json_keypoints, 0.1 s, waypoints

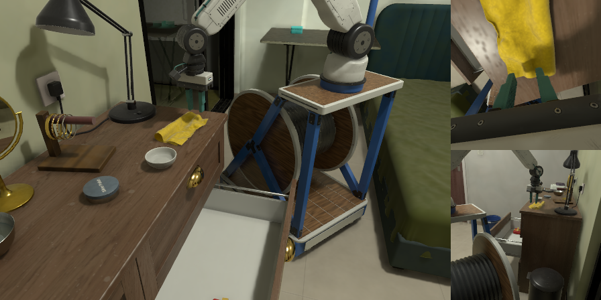R 132 -659 489, 0 0 -100, -86 -51 0, 33. Camera 1008 -1122 912, -71 47 -52, 56 83 0
{"arm": {"points": [131.9, -659.6, 609.3, 154.8, -645.8, 489.4, 109.3, -673.1, 489.3]}}

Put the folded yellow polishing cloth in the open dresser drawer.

{"arm": {"points": [132.5, -659.8, 597.0, 155.3, -646.2, 477.0, 109.8, -673.4, 477.0]}}
